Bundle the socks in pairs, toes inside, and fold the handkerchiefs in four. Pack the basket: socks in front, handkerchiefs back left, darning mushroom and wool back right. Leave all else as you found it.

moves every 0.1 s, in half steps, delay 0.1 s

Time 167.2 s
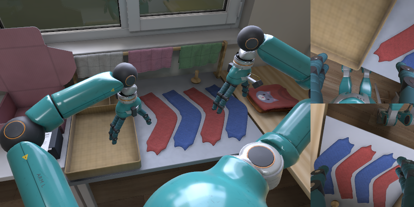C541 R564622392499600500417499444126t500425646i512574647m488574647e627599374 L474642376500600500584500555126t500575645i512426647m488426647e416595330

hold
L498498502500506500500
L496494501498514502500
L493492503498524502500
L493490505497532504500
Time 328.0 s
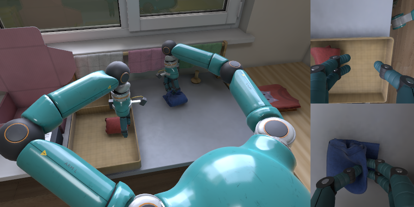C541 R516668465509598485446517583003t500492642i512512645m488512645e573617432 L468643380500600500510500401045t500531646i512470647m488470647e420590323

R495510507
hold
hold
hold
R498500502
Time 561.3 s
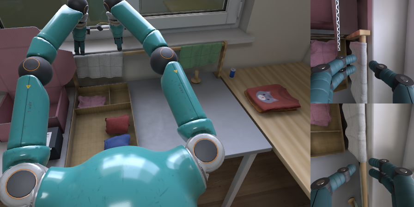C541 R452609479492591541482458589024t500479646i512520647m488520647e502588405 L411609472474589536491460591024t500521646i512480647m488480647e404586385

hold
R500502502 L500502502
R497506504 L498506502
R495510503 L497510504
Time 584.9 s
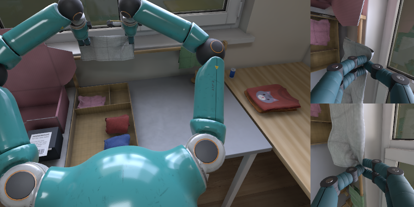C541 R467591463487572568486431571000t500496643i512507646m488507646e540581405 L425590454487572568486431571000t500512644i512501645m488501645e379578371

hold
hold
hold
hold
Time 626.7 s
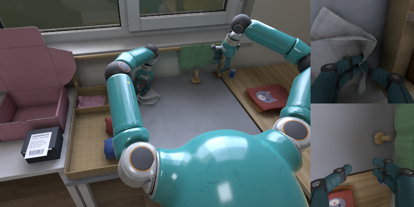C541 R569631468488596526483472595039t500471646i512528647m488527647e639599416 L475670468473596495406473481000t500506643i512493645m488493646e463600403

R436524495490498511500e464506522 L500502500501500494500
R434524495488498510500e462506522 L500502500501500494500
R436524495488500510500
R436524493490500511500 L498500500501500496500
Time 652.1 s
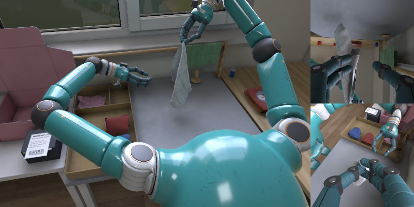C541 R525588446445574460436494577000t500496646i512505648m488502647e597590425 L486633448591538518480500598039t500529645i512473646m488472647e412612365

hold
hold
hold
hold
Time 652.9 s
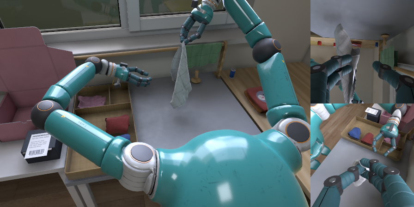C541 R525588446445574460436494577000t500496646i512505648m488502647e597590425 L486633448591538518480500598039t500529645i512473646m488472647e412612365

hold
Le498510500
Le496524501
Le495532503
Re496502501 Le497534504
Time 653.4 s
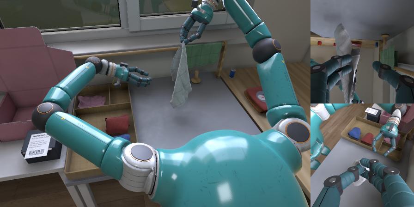C541 R525588447445574460436494577000t500496646i512505648m488502647e597590425 L486633448591538518480500598039t500529645i512473646m488472647e412615365

Le499534504
Le499536504
Le501538506
R500502502 Le503540509
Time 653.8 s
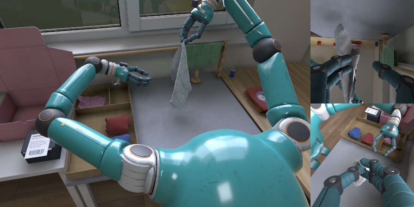C541 R525588446445573460436494577000t500496646i512505648m488502647e597590425 L486633448591538518480500598039t500529645i512473646m488472647e411622366

Le505540509
Le505542507
Le508542512
Le510544512
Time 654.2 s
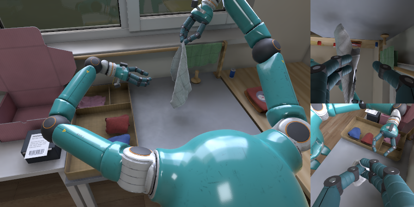C541 R525588447445573460436494577000t500496646i512505648m488502647e597590425 L486633448591538518480500598039t500529645i512473646m488472647e412631368

L502500500e514544514
Le517546517
Le519546517
Le520544515
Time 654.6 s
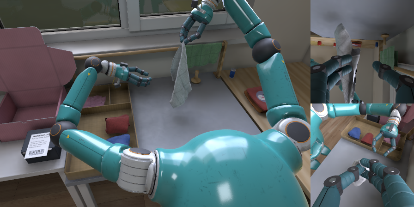C541 R525588447445574460436494577000t500496646i512505648m488502647e597590425 L486633448591538518480499598039t500529645i512473646m488472647e415641371

L507500497500494500500t500496499i500503499m500503499
L515498492500486500500t500498500i500502500m500502500
L522494488500480500500t500496499i500503499m500504499
L527494486500478498500t500501500i500499500m500499500e483504469
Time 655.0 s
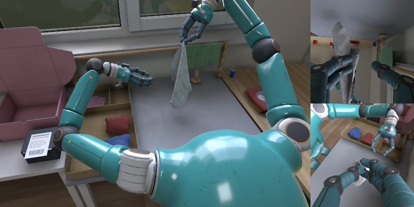C541 R525588447445574460436494577000t500496646i512505648m488502647e597590425 L488633447589538525473500596035t500526645i512474646m488474646e416646370

L529496487502476498500i500500501m500500501
L526496488502476498500t500501501i500499501m500499501
L527496486500476498500
L527496486500476498500
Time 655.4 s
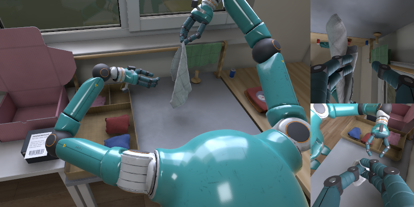C541 R525588447445573460436494577000t500496646i512505648m488502647e597590425 L494632444584536541456499590036t500527645i512474647m488474647e412646364

L529494487500476498500
L529494487500476498500
L529494487500476500500
L527496486500476500500
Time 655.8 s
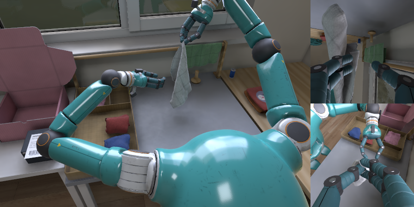C541 R525588447445573460436494577000t500496646i512505648m488502647e597590425 L500630442575535556441499580036t500527646i512474647m488474647e409640359

L522498489500480498500
L515496492500486498500
L509498497500492498500
hold
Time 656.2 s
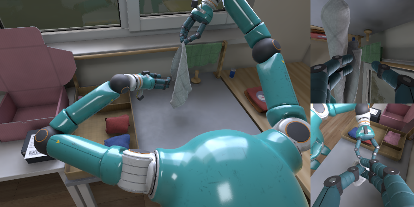C541 R525588447445574460436494577000t500496646i512505648m488502647e597590425 L504629440568534565431499572036t500527646i512474647m488474647e408635359

hold
L500500500
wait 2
R504500503505502495500 L498498502500502502500
R505500505508504491500 L495498503500506502500
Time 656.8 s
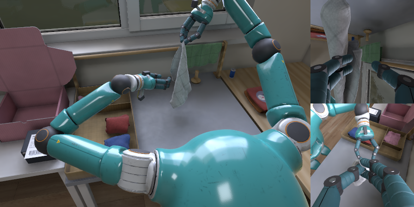C541 R525588447445574460436494577000t500496646i512505648m488502647e597590425 L504630440567534566430500572036t500527646i512474647m488474647e408636359

R507498505510506488500 L495500505500508502500
R509500506511508486500 L494500509498508502500
R511500506513510486500 L494500509498508502500
R513500508513510484500 L492500509500510502500
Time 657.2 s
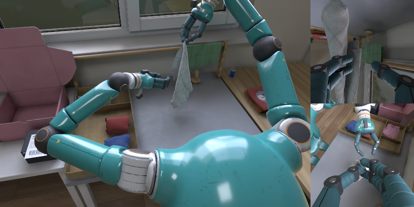C541 R526588448450581468439494579000t500496646i512505648m488502647e596587423 L503629441570536562434499575036t500527646i512474647m488474647e408635360

R511498508513508484500 L493500507500510502500
R509500506513508484500 L493500507500510502500
R509500508513508484500 L494498509498508502500
R511500508513508484500 L494498509498508502500
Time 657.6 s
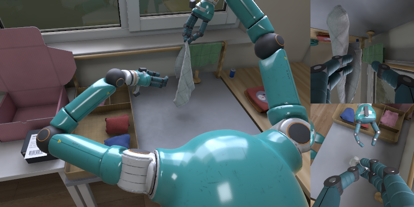C541 R529589450458589479444493582000t500496646i512505648m488502647e596584421 L502630443574537556440499580036t500527646i512474647m488474647e409636361

R511500506513508484500 L495500507500510502500
R509500506513508486500e502482488 L493498507500510502500
R509500508513510486500 L492498509500508502500e505500509
R511500508513510484500 L494498509500508502500
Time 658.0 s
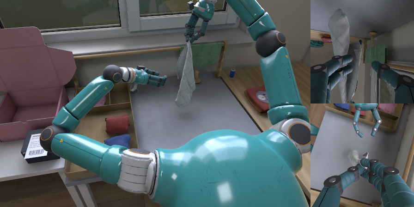C541 R531589452468594490448491585000t500496646i512505648m488502647e596580419 L500629444577539551445499584036t500527646i512474647m488474647e410638363

R511500508513508484500 L495500507498510502500
R509500508513508486500 L494500509498510502500
R509502506511508486500 L494500509500510502500
R509500506511508484500 L493500507500508502500
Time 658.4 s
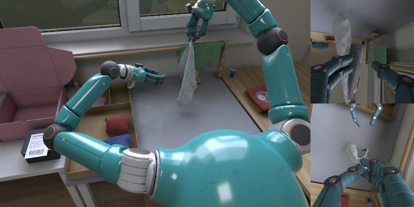C541 R534589454479598501453489587000t500496646i512505648m488502647e595577418 L499629446580540545452499587036t500527646i512474647m488474647e412639366

R509500508513508484500 L493500507498508502500
R509502508513508484500 L494498509498510502500
R511502508513510484500e498484488 L494500509499510504500
R509500508513510484500e499484484 L494500509500508502500
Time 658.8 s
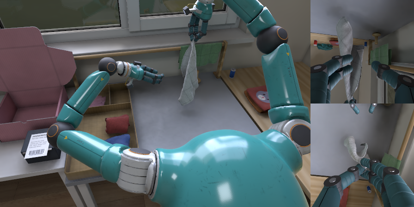C541 R536590455491599511457486589000t500496646i512505648m488502647e593575416 L498629448582542539458499591036t500527646i512474647m488474647e414640369

R509500506513508486500e496486489 L493500507500508502500
R509502506513508486500e495490493 L495500507500510502500
R511500508513508484500e493488491 L494498509500510502500
R509500508513508484500e492488488 L494498509498508502500
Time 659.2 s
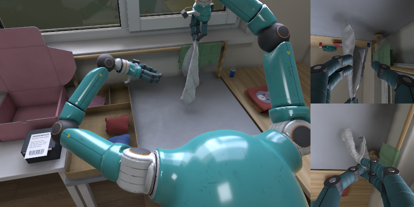C541 R539590457503598521461482590000t500496646i512505648m488502647e592572414 L497629449584543533464498593036t500527646i512474647m488474647e416640372

R509500508513508486500e491490492 L493500507498508502500
R509502508513508486500e493490491 L495500507500510502500
R509502506513508484500e491490490 L495500507500510502500
R509502506513510484500e489492492 L495500507497510504500
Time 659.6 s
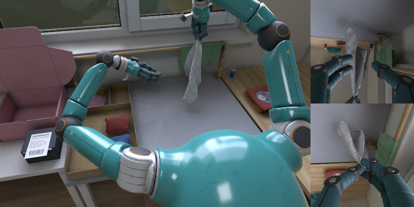C541 R541590459516594529464478591000t500496646i512505648m488502647e591570411 L495629451586545526471499596036t500527646i512474647m488474647e418640376

R509502508511510484500e489492490 L494498509497508504500
R509502508511508486500e491492492 L494498509500508502500
R507502505510506488500e493494495 L495500507500508500500
R505500505508504491500e495496495 L497502506500506502500
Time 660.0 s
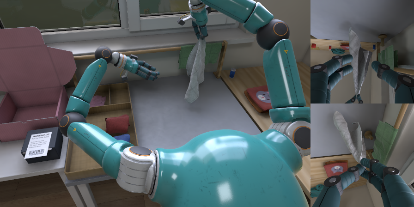C541 R543591461529589536468474591000t500496646i512505648m488502647e589568410 L494628452586547520478499597036t500527646i512474647m488474647e421638380

R504500503505502495500
L500498500500500500500
R500500500
hold
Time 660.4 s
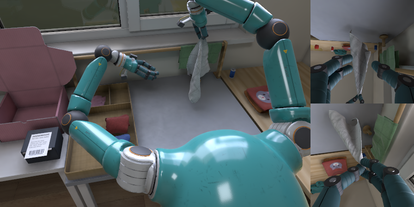C541 R544591461534586539468472591000t500497646i512505648m488502647e588567409 L494629453586547517481499598036t500527646i512474647m488474647e422638381

hold
hold
hold
hold
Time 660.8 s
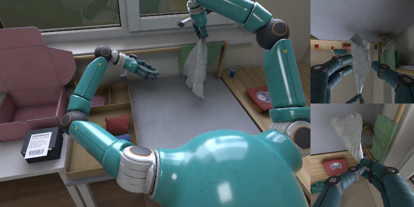C541 R544591462534586539468472591000t500497646i512504648m488502647e588567409 L494629453587547517480500598036t500527646i512474647m488474647e422638381

hold
hold
hold
hold
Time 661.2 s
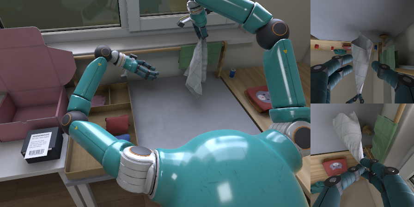C541 R544591462534586539468472591000t500497646i512504648m488502647e588567409 L494629453587547518480500598036t500527646i512474647m488474647e422638381

hold
hold
hold
hold
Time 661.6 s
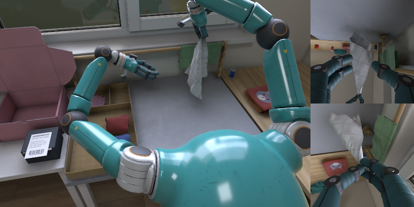C541 R544591462534586539468472591000t500497646i512504648m488502647e588567409 L494629453587547518480500598036t500527646i512474647m488474647e422638381

hold
hold
hold
hold
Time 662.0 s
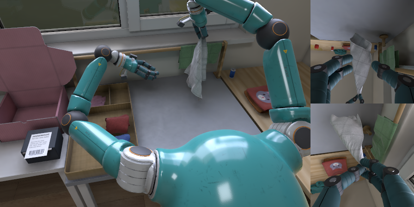C541 R544591461534586539468472591000t500497646i512504648m488502647e588567409 L494629453587547518480500598036t500527646i512474647m488474647e422638381

hold
hold
hold
hold
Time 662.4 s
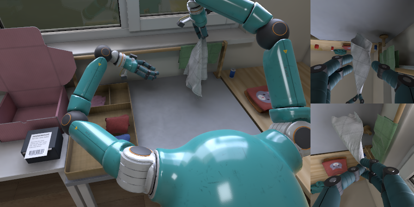C541 R544591462534586539468472591000t500497646i512504648m488502647e588567409 L494629453587547518480500598036t500527646i512474647m488474647e422638381

hold
hold
hold
hold
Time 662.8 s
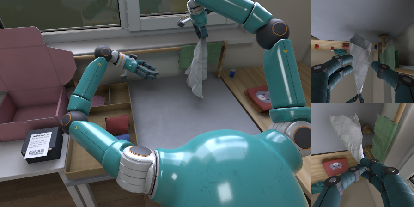C541 R544591462534586539468472591000t500497646i512504648m488502647e588567409 L494629453587547518480500598036t500527646i512474647m488474647e422638381

hold
hold
hold
hold
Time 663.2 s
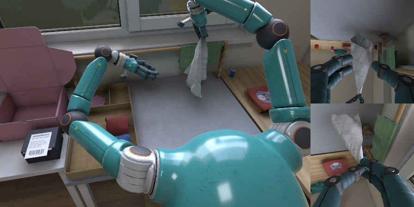C541 R544591462534586539468472591000t500497646i512504648m488503648e588567409 L494629453587547518480500598036t500527646i512474647m488474647e422638381

hold
hold
hold
hold
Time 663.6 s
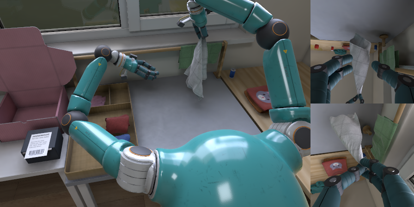C541 R544591462534586539468472591000t500497646i512504648m488503648e588567409 L494629453587547518480500598036t500527646i512474647m488474647e422638381

hold
hold
hold
hold
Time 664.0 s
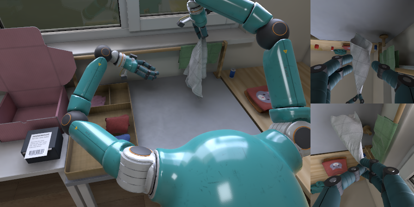C541 R544591462534586539468472591000t500497646i512504648m488503648e588567409 L494629453587547518480500598036t500527646i512474647m488474647e422638381

hold
hold
hold
hold
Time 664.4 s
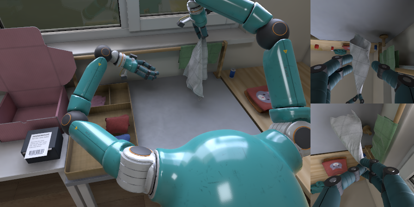C541 R544591462534586539468472591000t500497646i512504648m488503648e588567409 L494629453587547518480500598036t500527646i512474647m488474647e422638381

hold
hold
hold
hold
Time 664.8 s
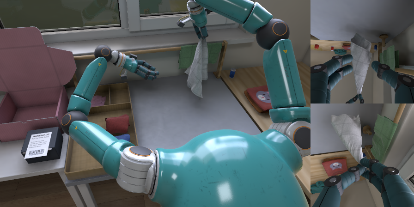C541 R544591462534586539468472590000t500497646i512504648m488504648e588567409 L494629453587547518480500598036t500527646i512474647m488474647e422638381

hold
hold
hold
hold
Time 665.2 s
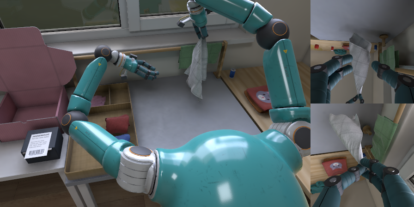C541 R544591462534586539468472591000t500498645i512504648m488503648e588567409 L494629453587547518480500598036t500527646i512474647m488474647e422638381

hold
hold
hold
hold
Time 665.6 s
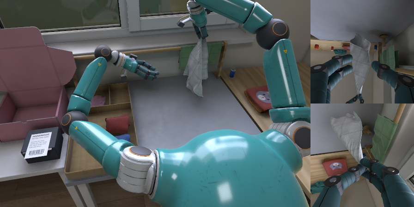C541 R544591462534586539468472591000t500498645i512504648m488503648e588567409 L494629453587547518480500598036t500527646i512474647m488474647e422638381

hold
hold
hold
hold
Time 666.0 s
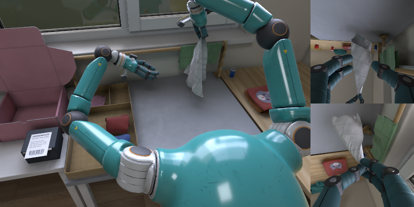C541 R544591462534586539468472591000t500498645i512504648m488503648e588567409 L494629453587547518480500598036t500527646i512474647m488474647e422638381

hold
hold
hold
hold
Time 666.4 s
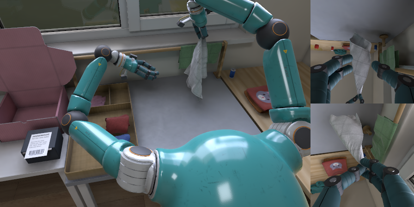C541 R544591462534586539468472591000t500498645i512504648m488503648e588567409 L494629453587547518480500598036t500527646i512474647m488474647e422638381

hold
hold
hold
hold
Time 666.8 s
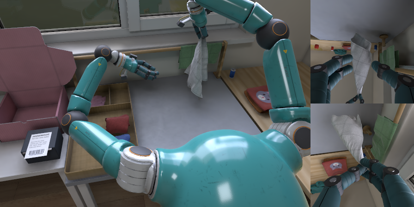C541 R544591462534586539468472591000t500498645i512504648m488503648e588567409 L494629453587547518480500598036t500527646i512474647m488474647e422638381

Le493484495
Le484464487
Le482456485
Le484456485
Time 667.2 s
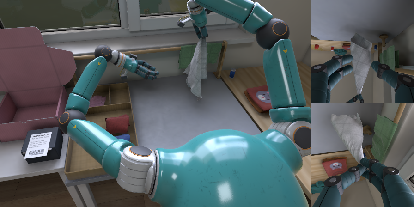C541 R544591462534586539468472591000t500498645i512504648m488503648e588567409 L494629453587547517480500598036t500527646i512474647m488474647e420634380

Le488454488
Le489456484
Le493458491
Le495462491
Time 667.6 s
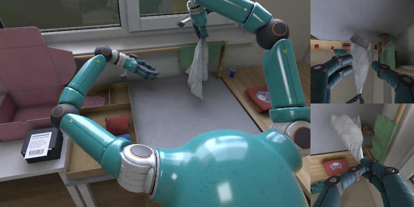C541 R544591462534586539468472591000t500498645i512504648m488503648e588567409 L494629453587547517480500598036t500527646i512474647m488474647e417625376

L498500502e497458491
Le497458491
Re500502500 Le499462492
Le503464494
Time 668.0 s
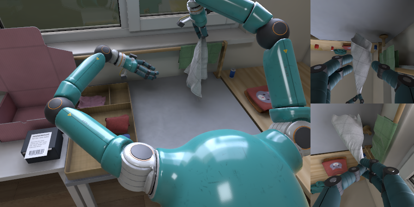C541 R544591462534586539468472590000t500498645i512504648m488504648e588567409 L494628453587547517480500598036t500527646i512474647m488474647e417616374

Le501470492
hold
Rm500487493
hold
